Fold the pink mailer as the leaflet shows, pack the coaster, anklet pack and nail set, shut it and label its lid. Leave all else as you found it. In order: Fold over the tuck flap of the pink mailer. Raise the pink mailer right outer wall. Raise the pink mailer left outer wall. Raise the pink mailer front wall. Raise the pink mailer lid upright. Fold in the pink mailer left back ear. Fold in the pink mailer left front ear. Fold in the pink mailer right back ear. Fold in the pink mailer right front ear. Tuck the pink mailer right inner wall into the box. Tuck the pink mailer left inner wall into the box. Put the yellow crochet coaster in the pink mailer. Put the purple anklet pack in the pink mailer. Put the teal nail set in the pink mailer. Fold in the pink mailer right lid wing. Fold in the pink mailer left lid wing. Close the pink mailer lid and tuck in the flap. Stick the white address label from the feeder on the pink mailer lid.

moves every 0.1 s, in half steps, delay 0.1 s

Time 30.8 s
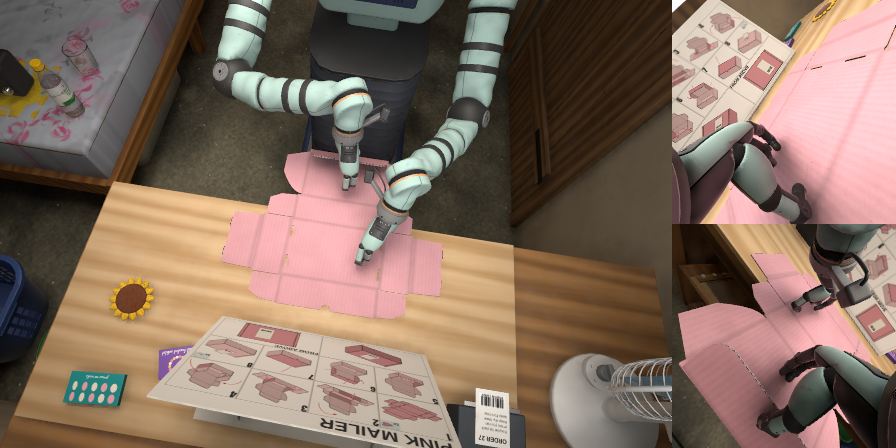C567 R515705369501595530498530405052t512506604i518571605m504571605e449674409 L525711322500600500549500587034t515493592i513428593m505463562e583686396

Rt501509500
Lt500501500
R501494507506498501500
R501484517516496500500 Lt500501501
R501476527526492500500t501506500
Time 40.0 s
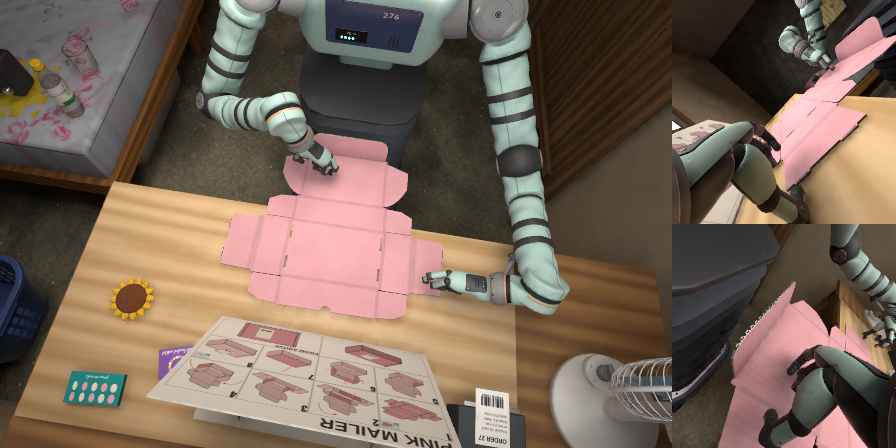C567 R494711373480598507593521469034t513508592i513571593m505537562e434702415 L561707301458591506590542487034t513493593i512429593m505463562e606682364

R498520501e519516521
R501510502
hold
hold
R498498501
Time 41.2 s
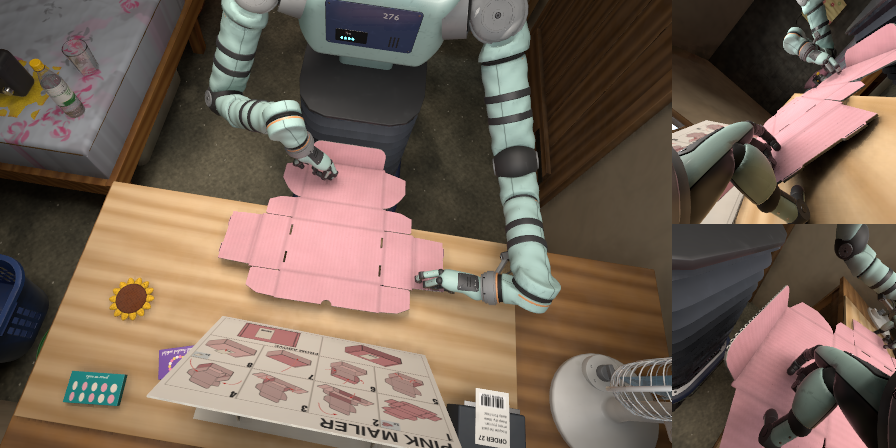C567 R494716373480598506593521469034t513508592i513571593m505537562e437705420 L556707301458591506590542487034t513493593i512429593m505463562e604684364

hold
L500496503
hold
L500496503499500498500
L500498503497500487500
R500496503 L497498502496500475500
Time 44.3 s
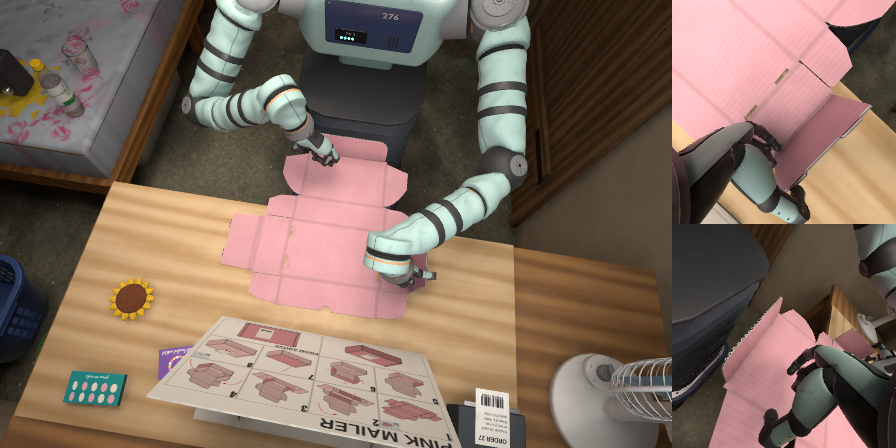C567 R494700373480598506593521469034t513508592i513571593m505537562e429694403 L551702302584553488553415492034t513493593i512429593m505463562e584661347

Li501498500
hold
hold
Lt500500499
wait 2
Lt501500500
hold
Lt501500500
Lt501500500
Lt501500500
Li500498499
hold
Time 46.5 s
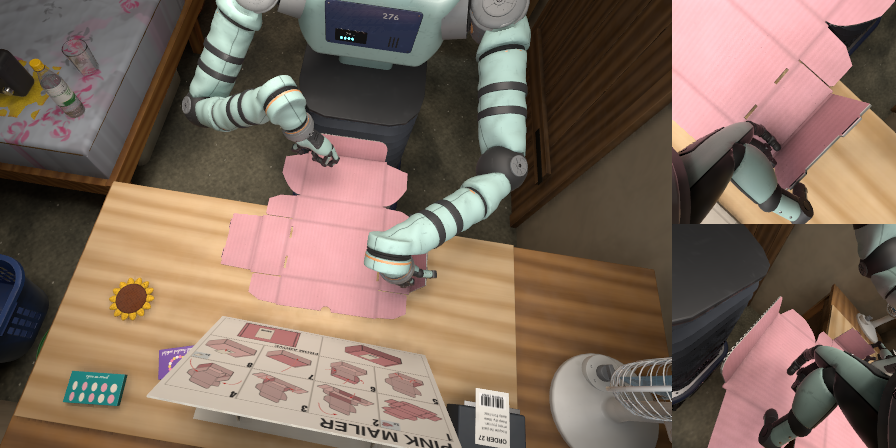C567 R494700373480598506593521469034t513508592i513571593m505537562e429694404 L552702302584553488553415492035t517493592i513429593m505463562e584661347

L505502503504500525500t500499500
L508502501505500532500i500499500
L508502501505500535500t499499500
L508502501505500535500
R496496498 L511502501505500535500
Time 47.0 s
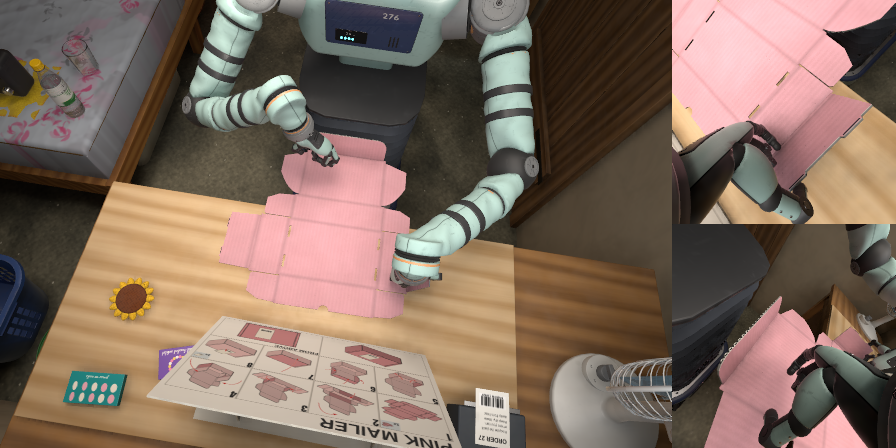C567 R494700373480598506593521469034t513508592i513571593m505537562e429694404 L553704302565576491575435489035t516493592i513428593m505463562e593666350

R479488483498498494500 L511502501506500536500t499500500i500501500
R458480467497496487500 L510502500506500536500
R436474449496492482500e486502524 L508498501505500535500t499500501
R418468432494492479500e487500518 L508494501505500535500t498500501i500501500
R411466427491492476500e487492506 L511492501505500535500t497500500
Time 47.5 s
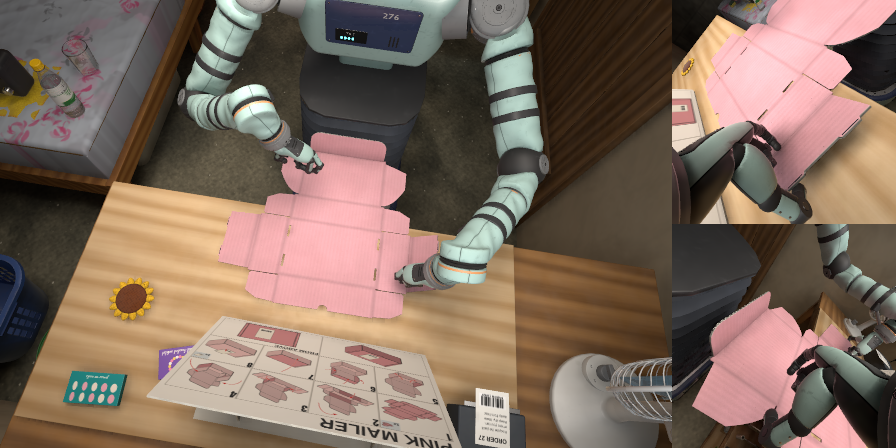C567 R483696363491600504596510473034t513508592i513571593m505537562e426694407 L554705302538592495591461486034t515493592i513428593m505463562e600671354

R410468426491492476500e488488492 L513492500505500535500
R414474418493492475500e498488476 L510490500503500536500
R421482410493492472500e510486461 L510492500504500537500
R428492404492492471500e519482449 L516488500506500536500
R433500400491494469500e524476437 L518484501506500536500
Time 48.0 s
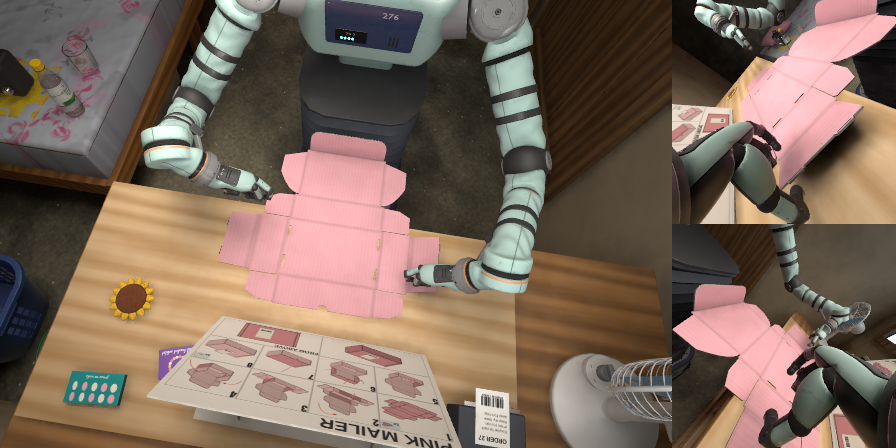C567 R461689340518598498596482481034t513508592i513571593m505537562e424691404 L556704301504600499599496486034t513492592i513429593m505463562e606676359

R437506399492494468500e527464428 L520480499506500536500
R444512407492494471500e525452422 L521472501505498532500
R470528440493498482500 L509444505503490513500
R494538474496500495500 L494426518501484494500
R501526494 L478442559499486486500
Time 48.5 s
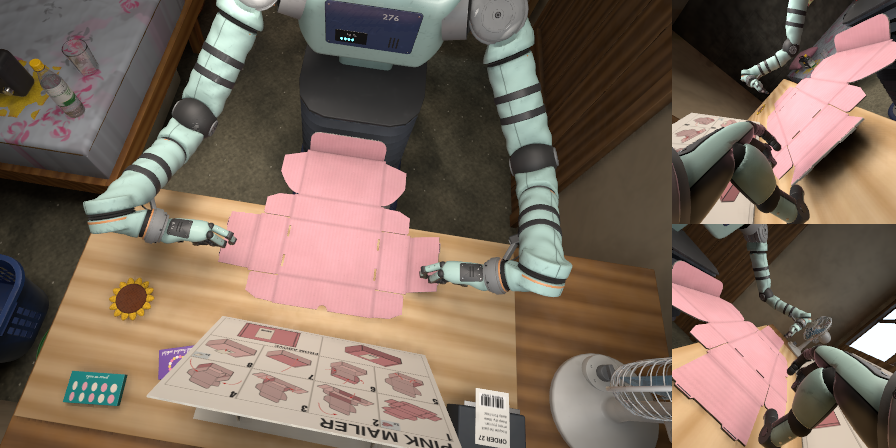C567 R448696317542590494589457487034t513508592i513571593m505537562e431682387 L558692302483599501598517492034t513492592i513429593m505463562e613675362

L468472597499492480500
L463490614501496479500e529512530
L463496617502496480500e521510524
R501498502500500500500 L461498615501496482500e520502515
L460504616501496482500e512496506
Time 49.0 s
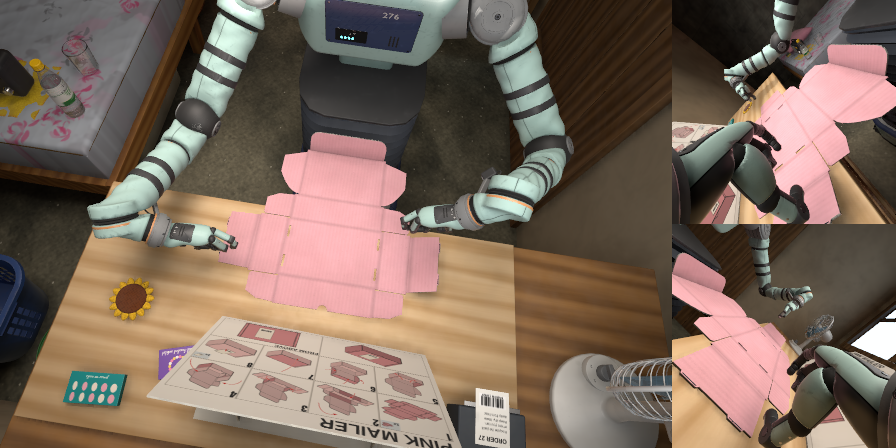C567 R448697317542591494590458487034t513508592i513571593m505537562e431682387 L550688328500600499600500498034t513492592i513429593m505463562e621677368

L457514613502496480500
L455526610502498483500e485510497
L454536603502498486500e472522497
L455540595503496488500e463526496
L464532577503498490500e465522495
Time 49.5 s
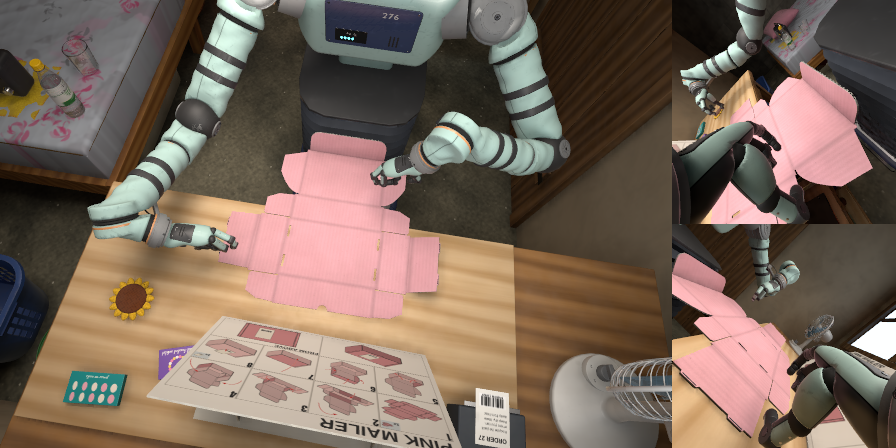C567 R448697317542591494590458487034t513508592i513571593m505537562e431682386 L539695357517599499599483502034t513492592i513429593m505463562e620679369

L475520556501498494500e472516497
L488510530
L497500510502500499500
hold
hold
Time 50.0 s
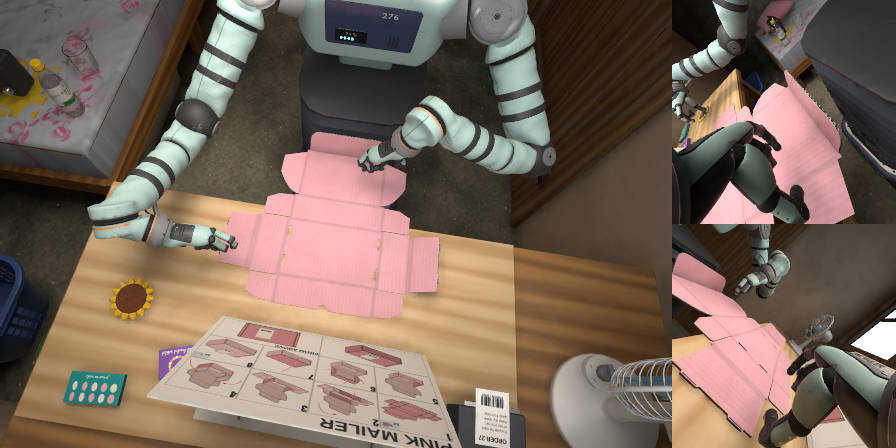C567 R448697317542591494590458487034t513508592i513571593m505537562e431682386 L534700367521598500598479503034t513492592i513429593m505463562e614682367

hold
L500498503
R499508506 L498510504
R495532509500502500500 L495530504500502500500
R495546509 L494542505
R501540507 L495540504
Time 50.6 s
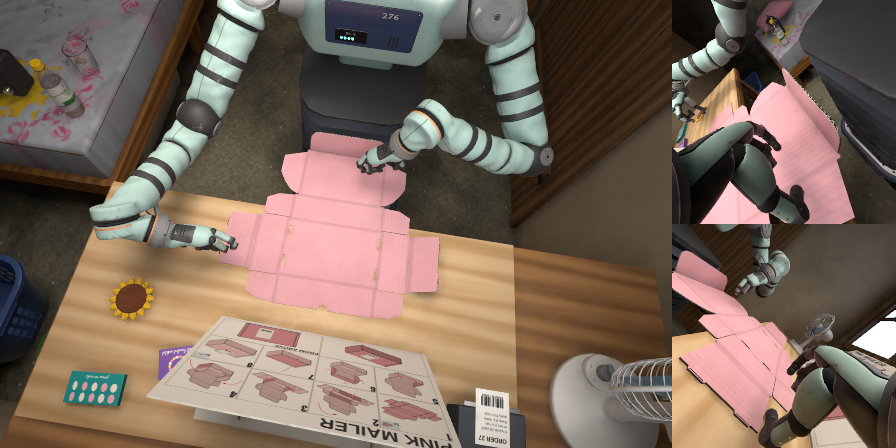C567 R448701317542591494590458486034t513508592i513571593m505537562e432684387 L534703367521598501598479503034t513492592i513429593m505463562e614684370

R504526505 L498534504e496530534
R504510502 L500528503
L501524502
L501524502
L501518502
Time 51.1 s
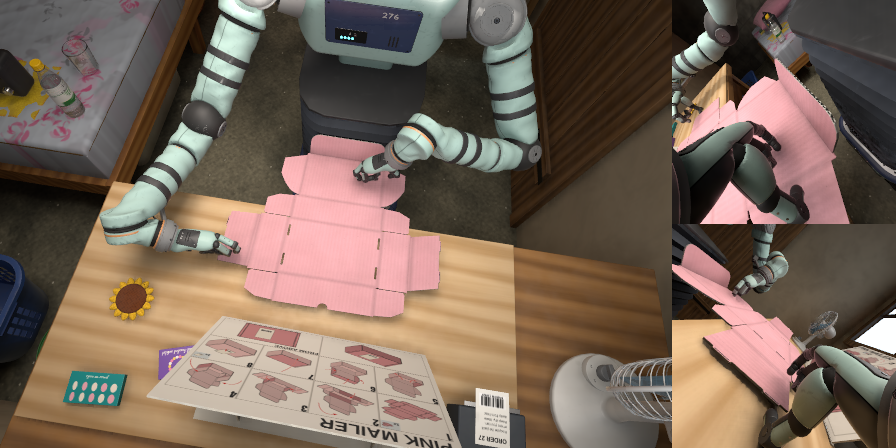C567 R448707318542591493590458486034t513508592i513571593m505537562e434685388 L533714368521598501598479502034t513492592i513429593m505463562e613692379

hold
hold
hold
R513496500
R527496499
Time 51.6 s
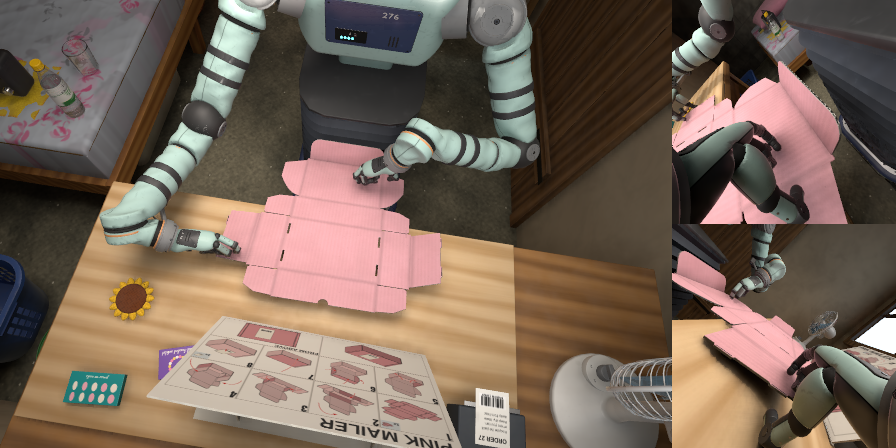C567 R448707318542591493590458486034t513508592i513571593m505537562e434685388 L533716368521598501598479502034t513492592i513429593m505463562e613693379

R532496498
R529498498
R517498499
hold
hold
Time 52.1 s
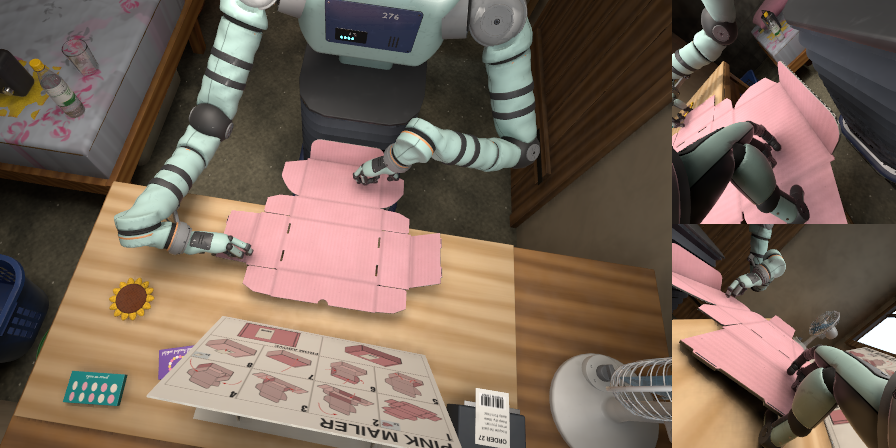C567 R454708317541591494590458486034t513508592i513571593m505537562e437687388 L533716368521598501598479502034t513492592i513429593m505463562e613693379

R502496503502500512500e508500494
R504496502503500526500
R504498502505500532500 L501492502
R504498502505500535500 L501484502
R504498502506500536500 L500482500
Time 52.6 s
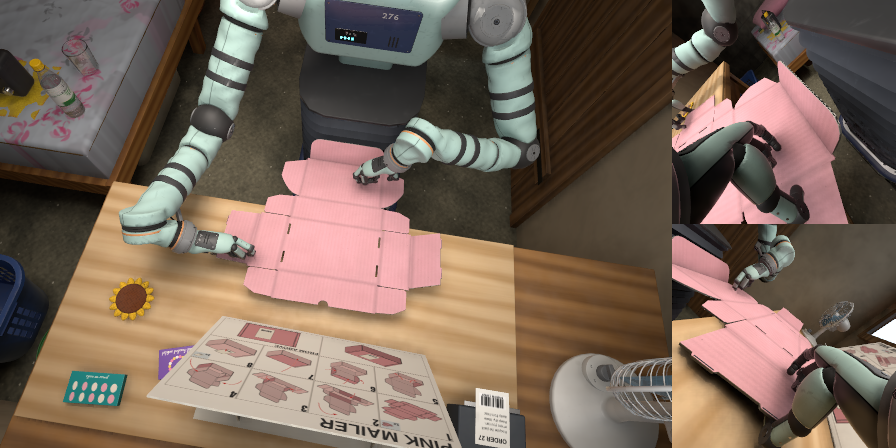C567 R454708317527596496595473485034t513507592i513571593m505537562e438687388 L533715368521598501598479502034t513492592i513429593m505463562e613692379

R504500502506500536500 L500482500
R504500502505500535500t501500500 L501484502
R504498502505500535500 L501484502
R506498501505500535500e512492486 L501482502e497496492
R506496501505500535500 L500480503
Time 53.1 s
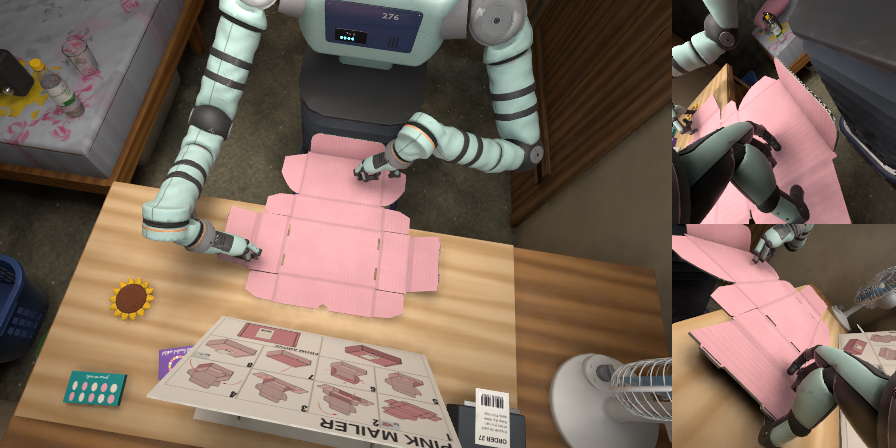C567 R454709317493600501599507485034t513507592i513571593m505537562e437686386 L533711368521598500598479502034t513492592i513429593m505463562e613690376

R506494501506500536500 L500478503
R506490501506502536500 L501476502
R506490501505502535500 L500472500
R504490502505500535500 L498470501
R507490502506500536500i500501501e495470478 L500468503
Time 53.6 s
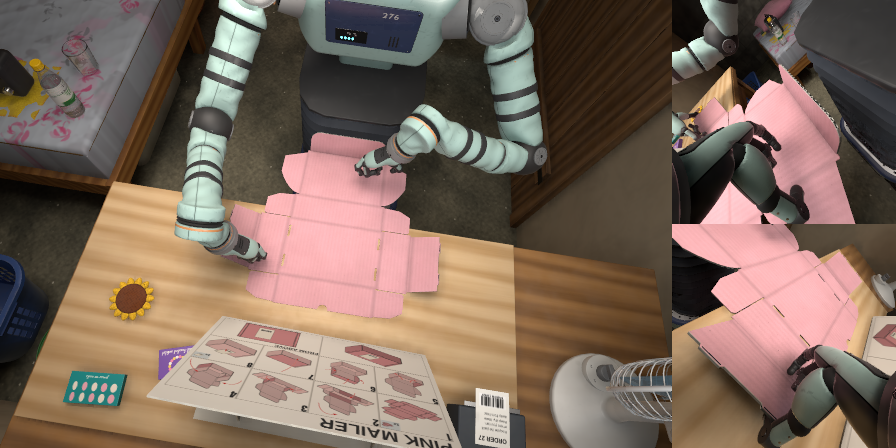C567 R455707317458590506589543486034t513507593i513570593m505537562e439681381 L533704368521598500598479502034t513492592i513429593m505463562e613685370

R508488501506500536500e490462475 L501470502
R508490501507500535500t500500499e496460473 L500480500
R508490501507500535500e502460470
R508488501505500535500e508460471
R510490503505500535500e512460470 L500498503
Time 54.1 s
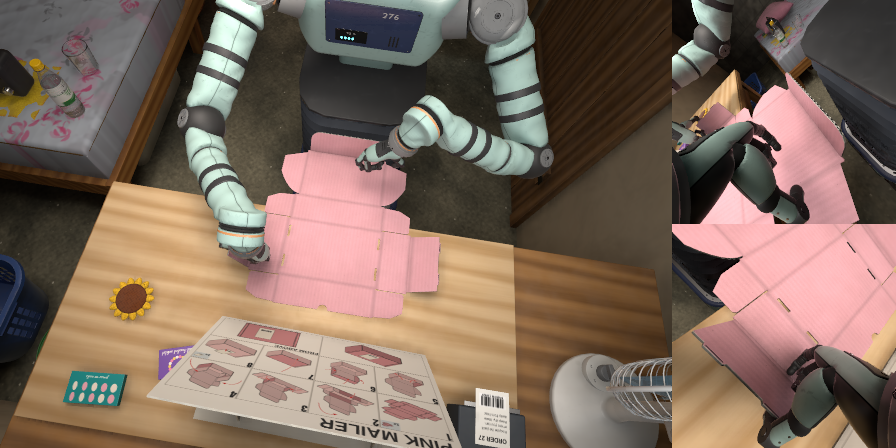C567 R456705317432573511572568489034t514507592i512571593m505537562e437672375 L533700368521598500598479502034t513492592i513429593m505463562e612682367

R508490501505500532500t499500500i501502500e516460472
R506492501504500527500e516464475
R501494502502500516500e512478486
R500498503
Rt500501500
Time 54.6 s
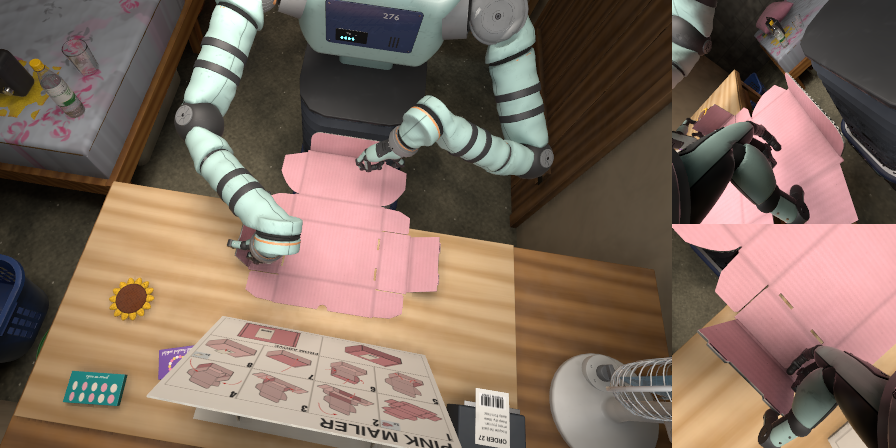C567 R457702316416553513552585491034t513507592i513571593m505537562e439662369 L533700368521598501598479502034t513492592i513429593m505463562e612682367

hold
Ri500501501
hold
hold
Ri499501500
Rt501500500
hold
hold
Rt501500500
hold
hold
Rt501500500
Ri500502499
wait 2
R500500503498500488500t501500499e489502506
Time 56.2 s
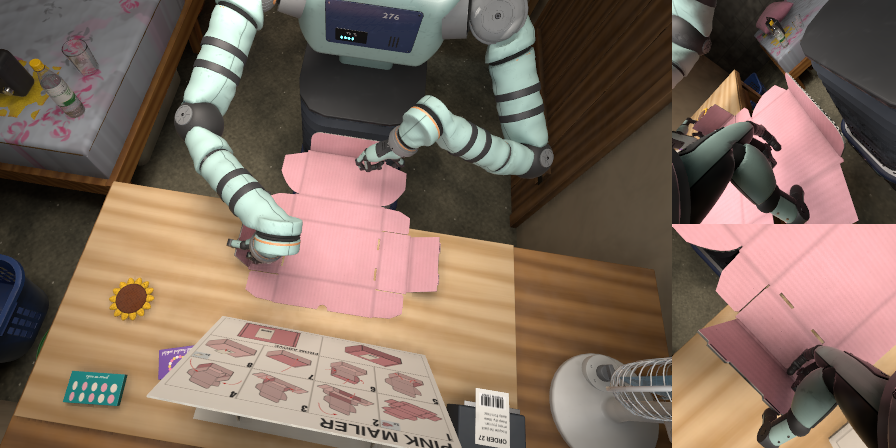C567 R457702316416553513552585492034t514507593i513570593m505537562e439662369 L533700368521598501598479502034t513492592i513429593m505463562e612682367

R498502504496500475500e473502511
R494504505495500468500
R492504503494500464500t502500500i500502501
R492502503494500464500t501500500i500502501
R491502505494500464500
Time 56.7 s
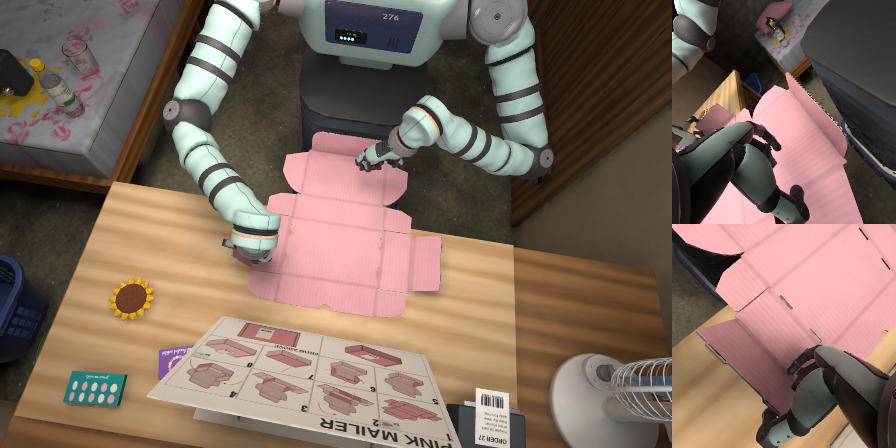C567 R456704317430571511570571489035t515507592i513572593m505537562e432664373 L533700368521598501598479502034t513492592i513429593m505463562e612682367

R492504503494500464500
R490502503494500467500t499500500i500499500
R490498503494500467500
R491494505494500464500
R490490503494500464500t498500500i500499500
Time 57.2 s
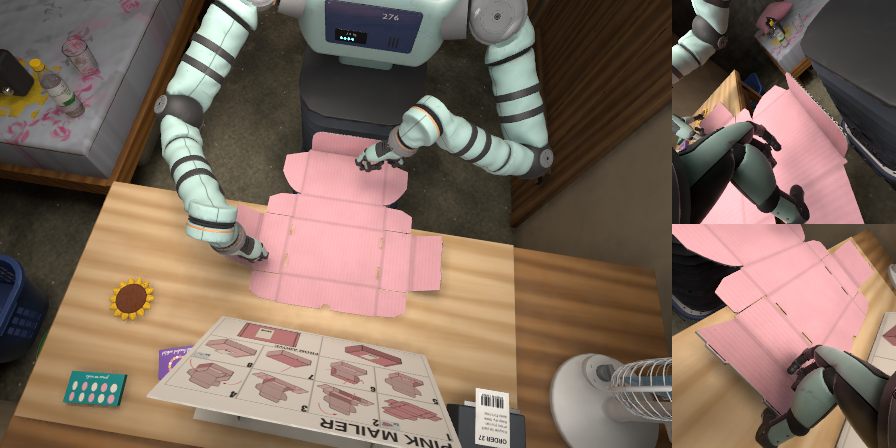C567 R455706317457590506589543486035t515507592i513573593m505537562e426670381 L533700368521598501598479502034t513492592i513429593m505463562e612682367

R490490503494500467500i500499500
R492492503494500467500
R492492503495500465500
R488488504495500465500
R484486505494500464500
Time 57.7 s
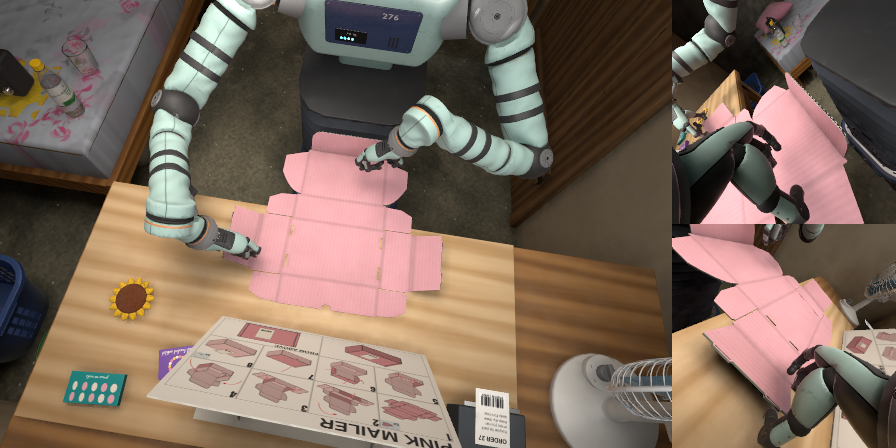C567 R453704317490599501598510485034t513507592i513571593m505537562e422674387 L533700368521598501598479502034t513492592i513429593m505463562e612682367

R481482505494500464500e500512513
R481474505495502468500
R488454502496508482500
R502434496500518497500
R529442482507532509500
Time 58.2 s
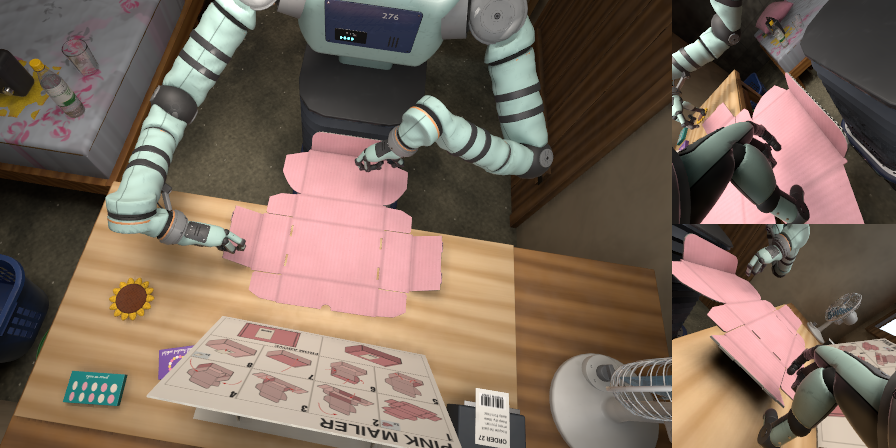C567 R449698317519598496597481482034t513507592i513571593m505537562e419676391 L533700368521598501598479502034t513492592i513429593m505463562e612682367

R553464470511546517500
R564480465512554518500
R568490461514556517500e534494465
R570494460514554517500e542490456
R568496461512554518500e547482453
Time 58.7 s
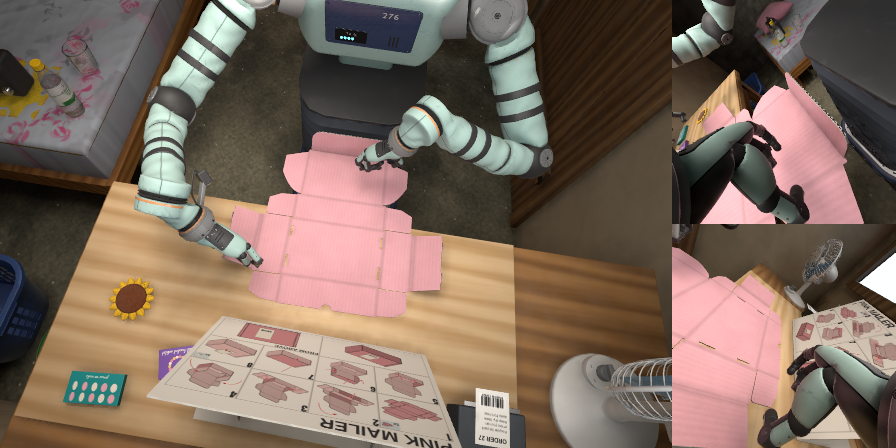C567 R464689308503600503579500438034t513507592i513571593m505537562e424671383 L533700368521598501598479502034t513492592i513429593m505463562e612682367

R568498461512556518500e554476449
R570502460514556517500e566472445
R573514457517554515500
R572524456518550513500
R561526461516542510500
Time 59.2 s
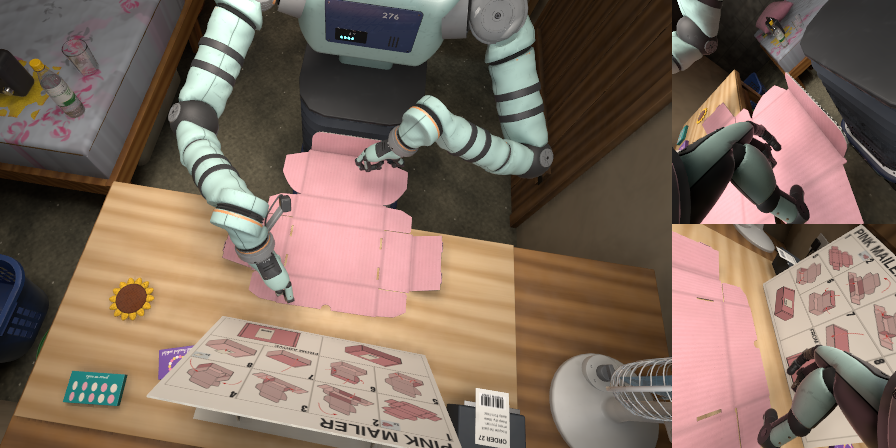C567 R481691298494598519542519411034t513507592i513571593m505537562e438665371 L533700368521598500598479502034t513492592i513429593m505463562e612682367

R547522473513532507500
R524512489507516505500
R507502499
hold
hold
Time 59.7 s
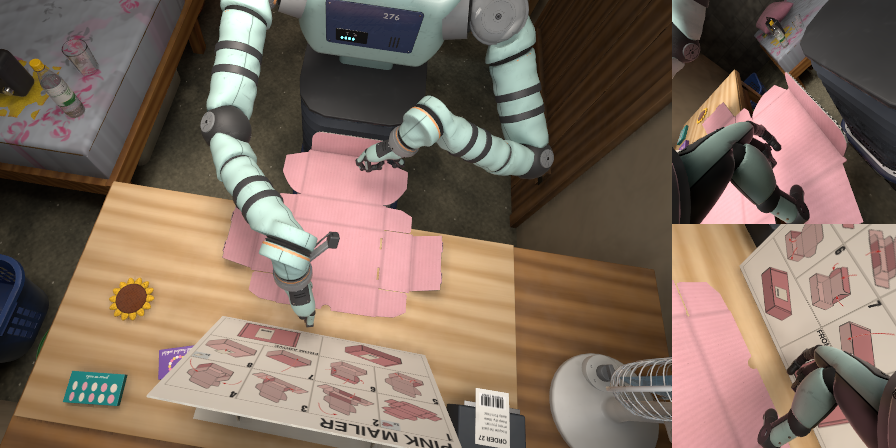C567 R491696292494595530519531407034t513507592i513571593m505537562e453659364 L533700368521598501598479502034t513492592i513429593m505463562e612682367

hold
hold
R504514505 L502520503
R507530505 L505540506e507538541
R508536504 L505542506500498500500
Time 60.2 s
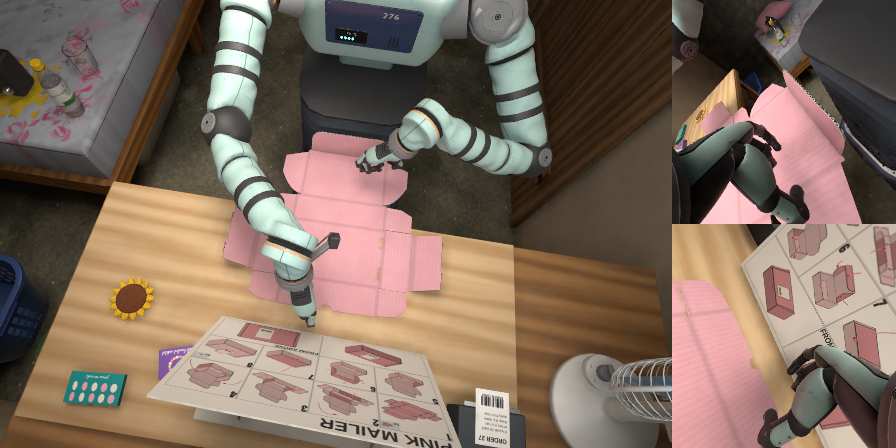C567 R491699292494595530519531407034t513507592i513571593m505537562e454660364 L534703368521598501598479502034t513492592i513429593m505463562e613683369

R507536505500498500500 L502536503
R503532508 L500532503
R502524506 L500526503
R501512504 L500522503
L500520503
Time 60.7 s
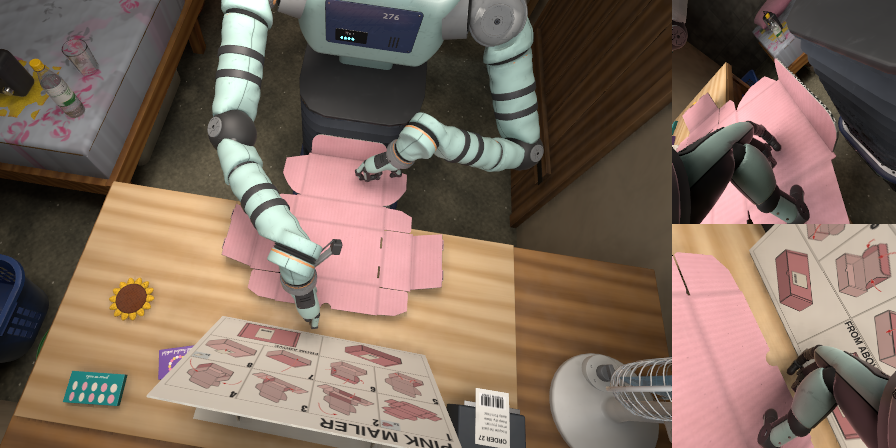C567 R493708292493595530519531407034t513507592i513571593m505537562e455664366 L534714368521598501598479503034t513492592i513429593m505463562e614692379

L500512503
hold
hold
Rt500500501
R499496506
R501496517 Li500499500
